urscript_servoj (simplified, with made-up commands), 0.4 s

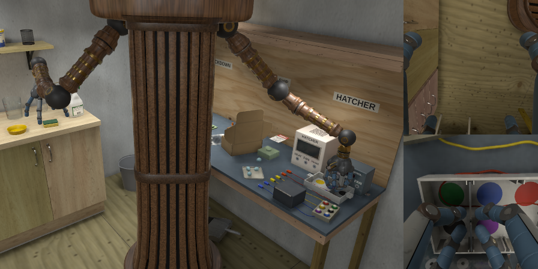R joints 78 41 75 53 -42 -72 -123, -129 -847 881, 0 0 -100, 99 -16 0, 27, tips 0 -23 179, 23 0 179, 0 24 179, -23 0 179. L joints -50 -46 88 109 47 -102 65, 262 714 1120, 0 0 -100, 0 -100 0, 195, tips 0 110 179, 110 0 179, 0 -110 179, -110 0 179. Torso joints 677. Base. Camera -1605 -22 1858, 91 -7 -42, -6 -100 3
right: servoj([1.3558, 0.7173, 1.3075, 0.9225, -0.7336, -1.2501, -2.1413])
right: rq_move(219)
right: set_thumb([0.000, -0.023, 0.179])
right: set_index([0.023, 0.000, 0.179])
right: set_middle([0.000, 0.024, 0.179])
right: set_ring([-0.023, 0.000, 0.179])
left: servoj([-0.8704, -0.8030, 1.5438, 1.9038, 0.8268, -1.7828, 1.1328])
left: rq_move(0)
left: set_thumb([0.000, 0.110, 0.179])
left: set_index([0.110, 0.000, 0.179])
left: set_middle([0.000, -0.110, 0.179])
left: set_ring([-0.110, 0.000, 0.179])
set_torso([0.677])
set_base([0.000, 0.000, 0.0000])

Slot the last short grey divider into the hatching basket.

right: servoj([1.0978, 0.6560, 1.3735, 1.2696, -0.6474, -1.4545, -2.1689])
right: set_middle([0.000, 0.024, 0.178])
set_base([0.000, 0.000, 0.0001])
